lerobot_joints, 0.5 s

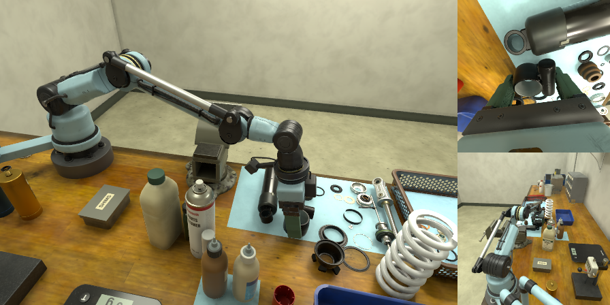R joints -34 67 106 1 76 -5, 514 348 33, 18 15 -97, -62 78 0, 76. Camera 756 -16 509, -66 47 -59, 56 83 2
{"j1.pos": -33.7, "j2.pos": 66.7, "j3.pos": 105.8, "j4.pos": 1.2, "j5.pos": 76.4, "j6.pos": -4.9, "grip.pos": 81}

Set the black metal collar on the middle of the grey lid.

{"j1.pos": -33.7, "j2.pos": 51.3, "j3.pos": 93.2, "j4.pos": 1.3, "j5.pos": 76.3, "j6.pos": -5.0, "grip.pos": 70}
